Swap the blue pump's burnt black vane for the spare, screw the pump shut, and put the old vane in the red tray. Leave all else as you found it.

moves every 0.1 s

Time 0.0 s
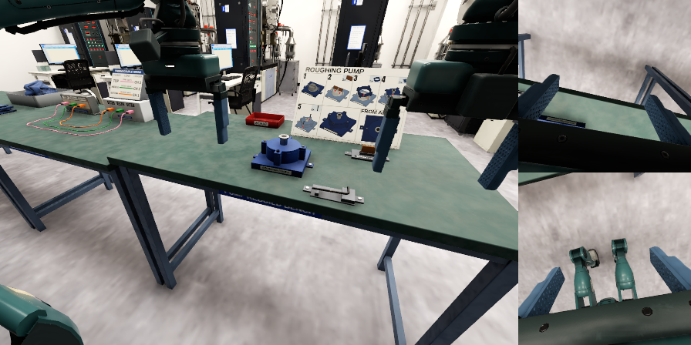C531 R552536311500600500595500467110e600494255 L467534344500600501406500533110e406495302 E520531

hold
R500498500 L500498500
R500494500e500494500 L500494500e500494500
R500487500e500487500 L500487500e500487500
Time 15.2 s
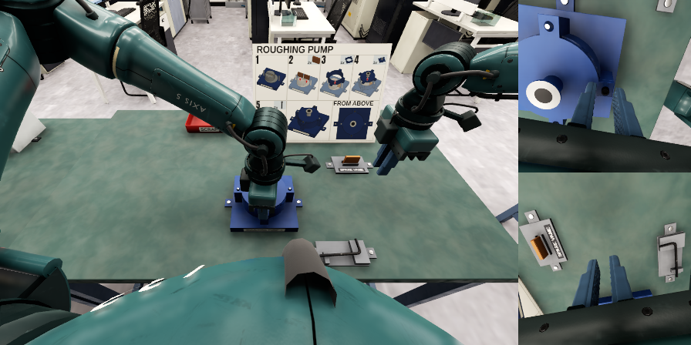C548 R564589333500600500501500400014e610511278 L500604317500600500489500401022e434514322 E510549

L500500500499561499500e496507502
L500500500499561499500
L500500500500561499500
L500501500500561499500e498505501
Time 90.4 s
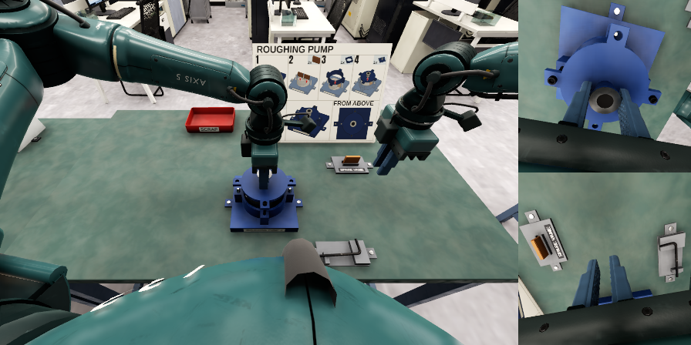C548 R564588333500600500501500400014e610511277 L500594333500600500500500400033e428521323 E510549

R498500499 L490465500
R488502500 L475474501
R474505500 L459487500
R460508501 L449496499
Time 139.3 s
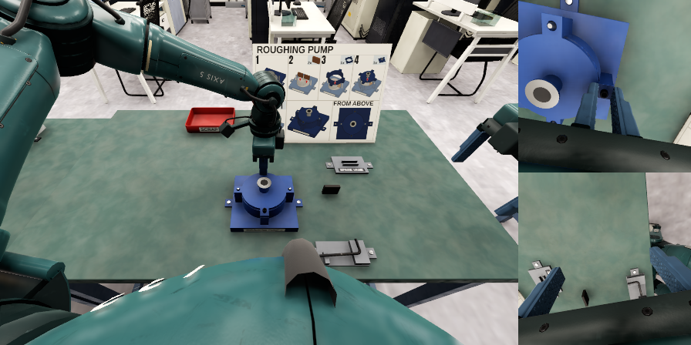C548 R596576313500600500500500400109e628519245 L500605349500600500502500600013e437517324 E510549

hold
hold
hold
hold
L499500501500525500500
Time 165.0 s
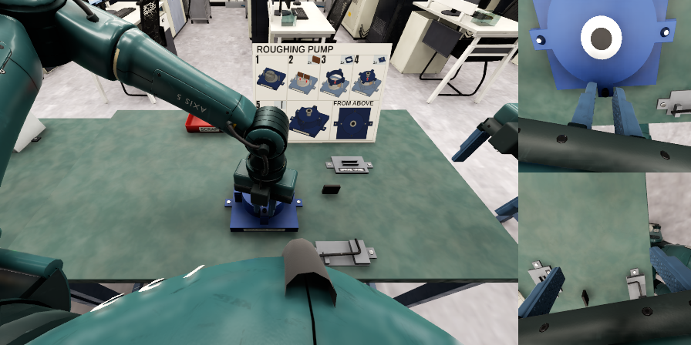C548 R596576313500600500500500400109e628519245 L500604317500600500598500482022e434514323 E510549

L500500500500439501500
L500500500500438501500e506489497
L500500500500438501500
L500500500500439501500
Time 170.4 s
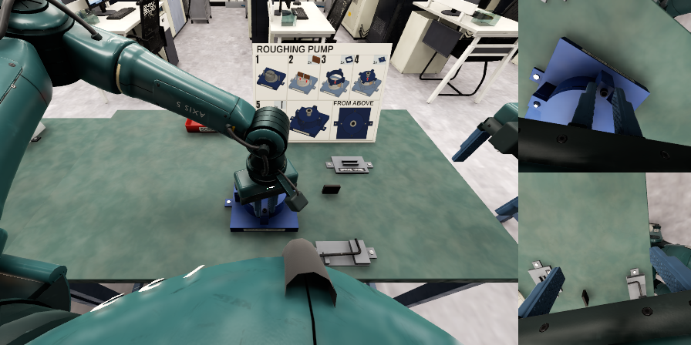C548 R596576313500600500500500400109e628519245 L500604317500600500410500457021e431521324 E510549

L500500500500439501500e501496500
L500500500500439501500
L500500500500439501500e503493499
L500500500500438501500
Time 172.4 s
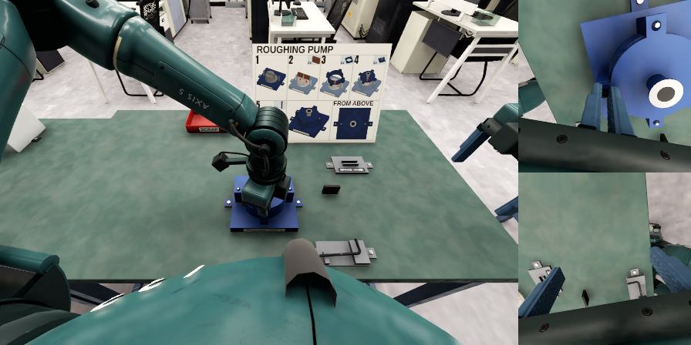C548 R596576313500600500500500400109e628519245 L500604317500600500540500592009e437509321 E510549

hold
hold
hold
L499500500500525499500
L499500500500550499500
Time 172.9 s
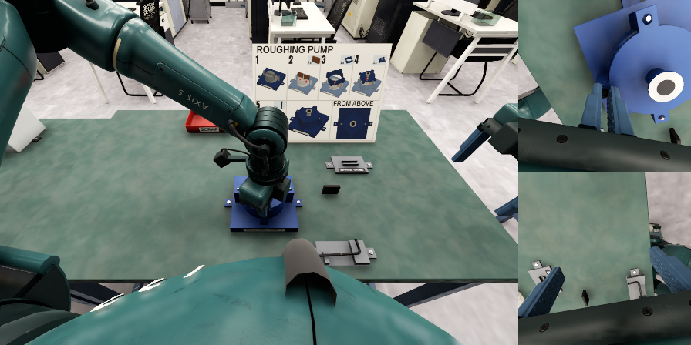C548 R596576313500600500500500400109e628519245 L500604317500600500560500580009e437510321 E510549

L499500500500560499500
L500500500500561500500e498506502
L499500500500562500500
L499500500500563500500
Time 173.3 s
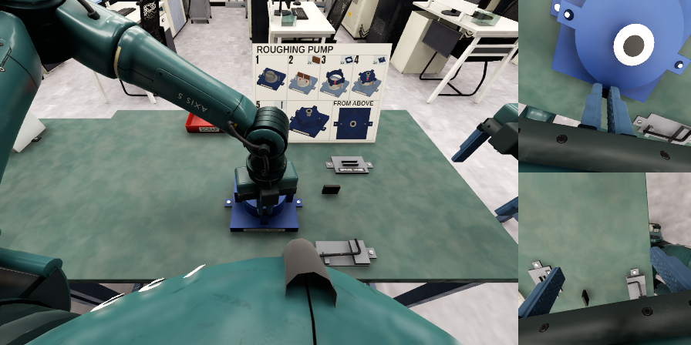C548 R596576313500600500500500400109e628519245 L500604317500600500600500505009e435513322 E510549

L499500499500563499500
L499500499499563499500e495507502
L499500499499562499500
L499500499500562500500
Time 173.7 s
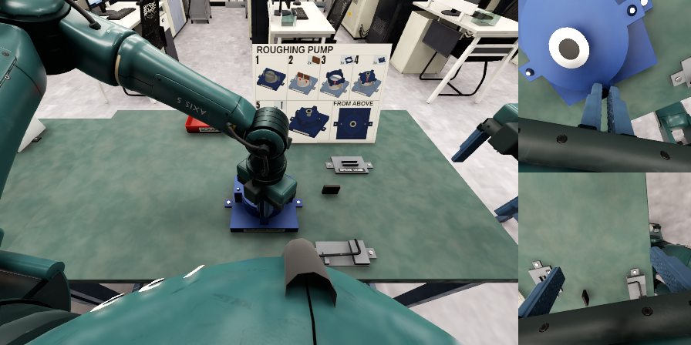C548 R596576313500600500500500400109e628519245 L501604317500600500567500426009e433517323 E510549

L499500500500562500500e498505501
L499500500500562499500
L499500500499562499500
L499500500500562500500e498504501
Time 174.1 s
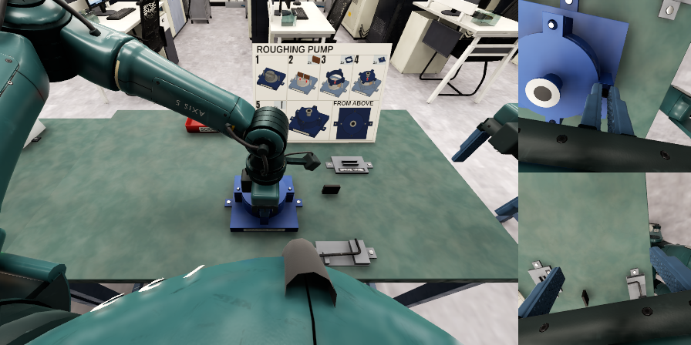C548 R596576313500600500500500400109e628519245 L501604317500600500485500401009e432519324 E510549

L499500500500562500500
L499500500500562500500
L499500500500562499500e498502500
L499500500500563499500
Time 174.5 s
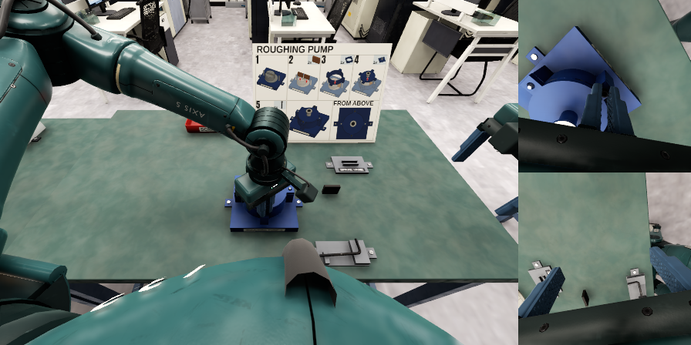C548 R596576313500600500500500400109e628519245 L501604317501600500413500450009e431521324 E510549

L499500500500563499500
L499500500500561500500
L499500500500562500500e498503501
L499500500500563500500
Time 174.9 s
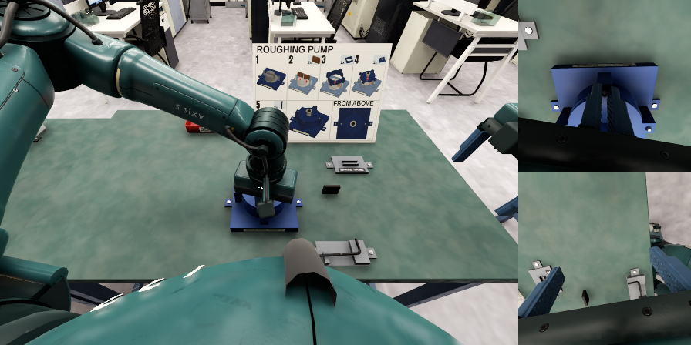C548 R596576313500600500500500400109e628519245 L500604317500600500407500535009e431523324 E510549

L499500500500562500500
L499500500499561500500e500500500
L499500500499562499500
L500500500500558499500
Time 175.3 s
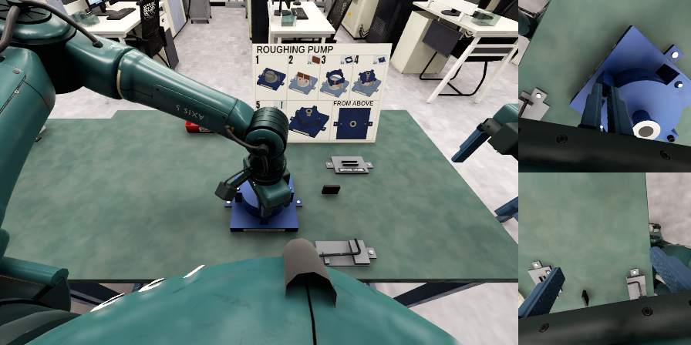C548 R596576313500600500500500400109e628519245 L500604317500600500457500590009e430523324 E510549

L500500500500538500500
L500500500500515500500
hold
hold
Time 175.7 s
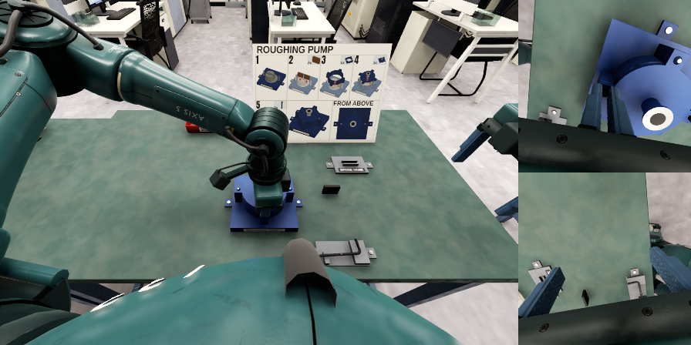C548 R596576313500600500500500400109e628519245 L500604317500600500490500600009e430524325 E510549

L500500500500497500513
L500500500500491500500
L500500500500471501500
L500500500500452501500e503494499
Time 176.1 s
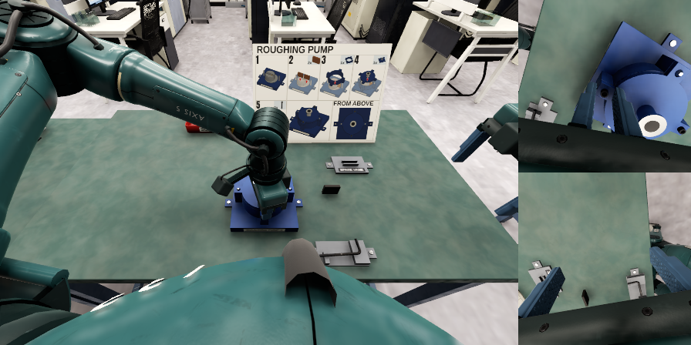C548 R596576313500600500500500400109e628519245 L500604317500600500463500593022e430524325 E510549

L500500500500441501500
L500499500501439501500
L500499500501438501500
L500500500500439500500
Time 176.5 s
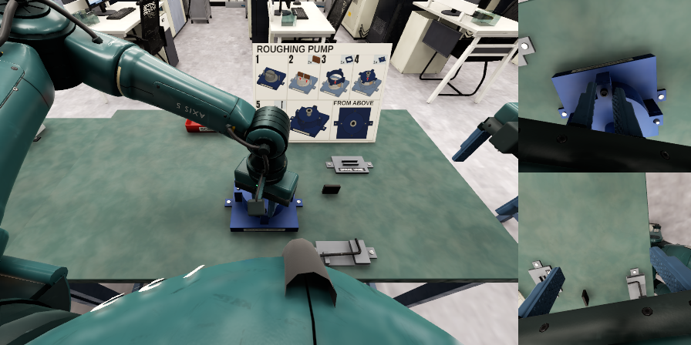C548 R596575313500600500500500400109e628519245 L500604317499600500409499542022e431522324 E510549

L500500500500439500500
L499500500500438501500e502494499
L500500500500438501500
L500500500500438501500
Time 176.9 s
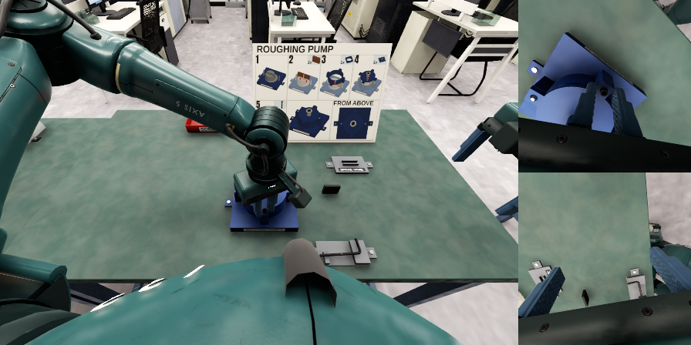C548 R596576313500600500500500400109e628519245 L500604317500600500410500457022e431521324 E510549

L500500500500439501500
L500500500501438501500
L500500500501439501500e503493499
L500500500500440500500
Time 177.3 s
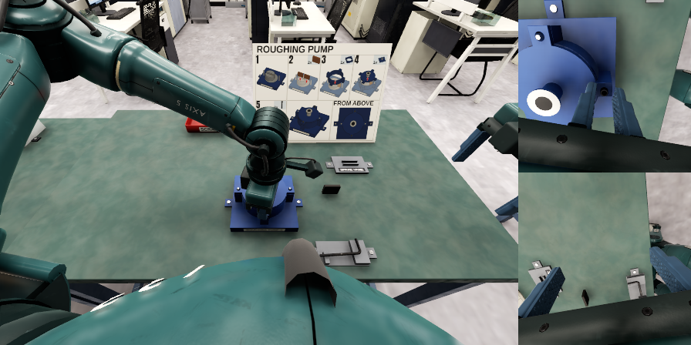C548 R596576313500600500501500400109e628519245 L500604317500600500486500401022e432519324 E510549

L500500500500439500500
L500500500500438501500
L500500500500438501500e505491498
L500500500500439501500
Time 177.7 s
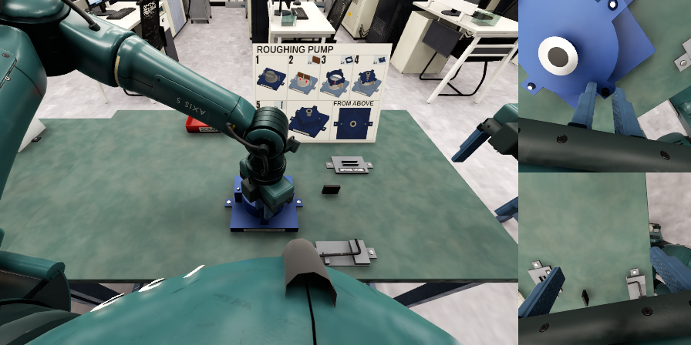C548 R596576313500600500500500400109e628519245 L500604317500600500567500426022e433517323 E510549

L500500500501439501500
L500500500500438501500
L500500500500439501500
L500500500500439501500
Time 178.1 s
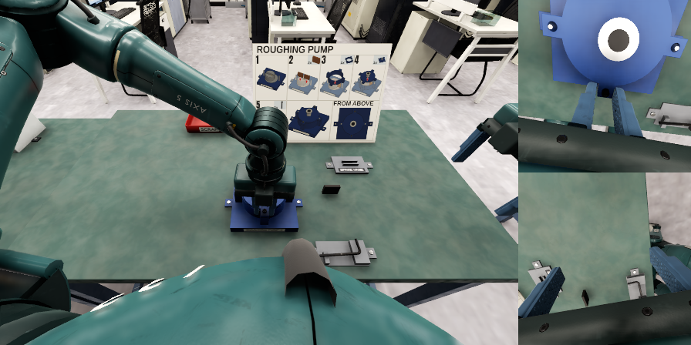C548 R596576313500600500500500400109e628519245 L500604317500600500600500504022e434515323 E510549

L500500500500438501500e504492498
L500500500500439501500
L500499500501439501500
L500499500500443501478
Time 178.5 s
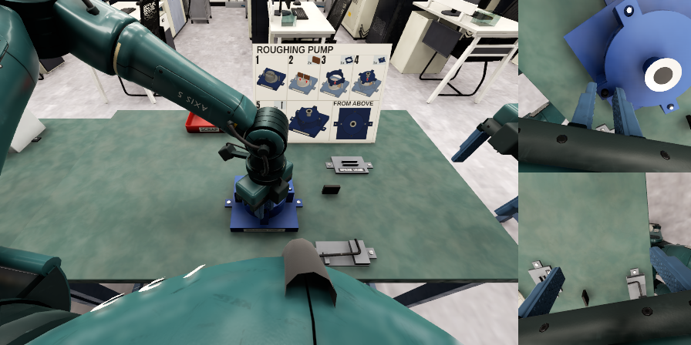C548 R596576313500600500500500400109e628519245 L500604317500600500562500579020e436511322 E510549

L500500500500462500500e505492497
L500500500500483500500
hold
L500500500500499500500
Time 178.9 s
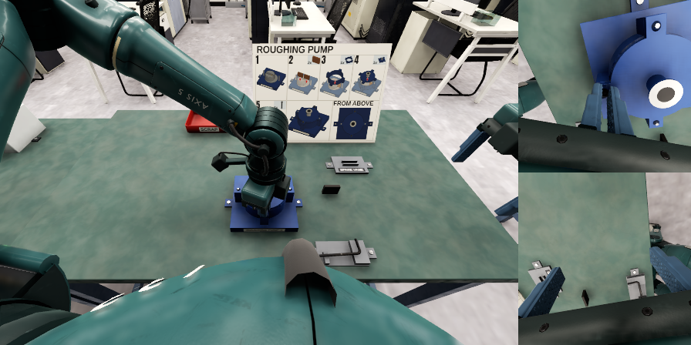C548 R596576313500600500500500400109e628519245 L500604317500600500540500592008e437509321 E510549

hold
hold
L500500500500525500500
L500500500500550500500
L500500500500561499500
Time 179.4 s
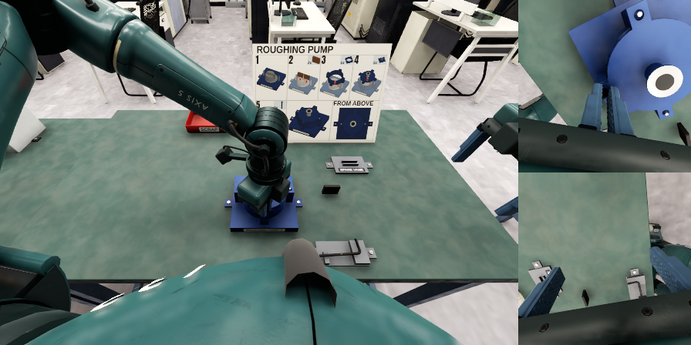C548 R596576313500600500500500400109e628519245 L500604317500600500568500573008e436511322 E510549

L500500499499561499500
L500500499499562499500e496507502
L499500499500563499500
L499500499500562499500
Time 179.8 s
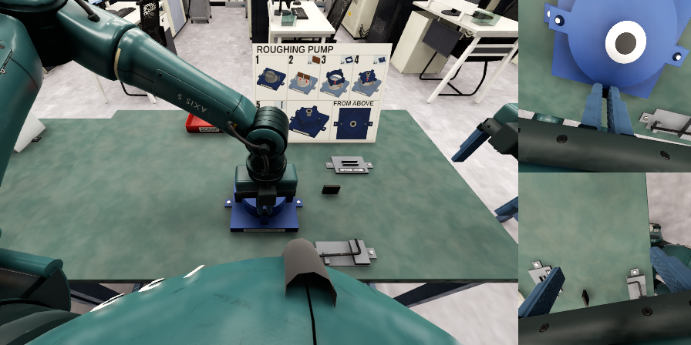C548 R596576313500600500500500400109e628519245 L500604317500600500600500494008e434514323 E510549

L499500499500562500500
L499500499500562500500e499504501
L499500499500562500500
L499500499499562500500
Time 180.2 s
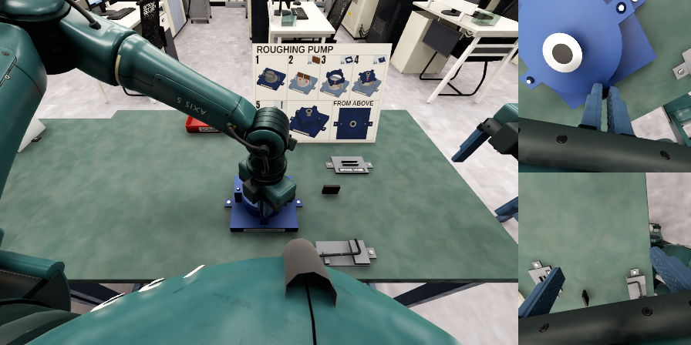C548 R596576313500600500500500400109e628519245 L501604317500600501558500418008e433517323 E510549

L498500499499562500500
L498500500499561499500e496506501
L498500500500562499500
L498500500500562500500
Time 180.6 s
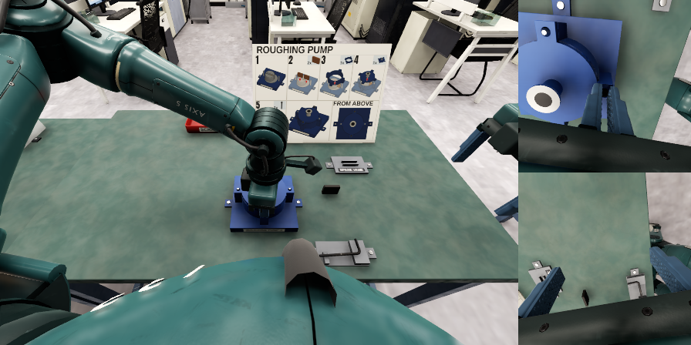C548 R596576313500600500500500400109e628519245 L501604317501600500485500401008e431520324 E510549

L499500500500562500500e499504501
L499500500500562500500
L499500500500562500500e500501500
L499500500500562499500
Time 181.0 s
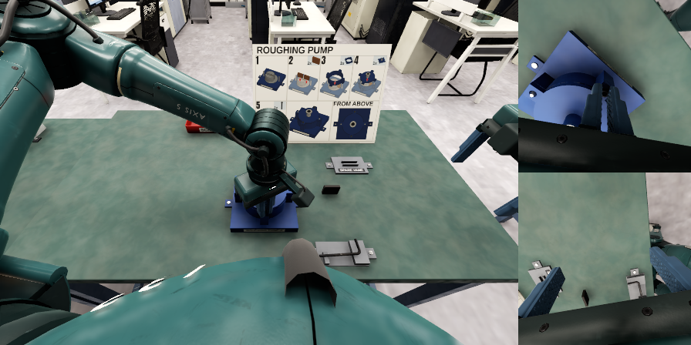C548 R596576313500600500500500400109e628519245 L501605317500600500413500450008e431522324 E510549

L499500500500561499500
L499500501500562499500
L499500501500562500500e500501500
L499500501500562500500
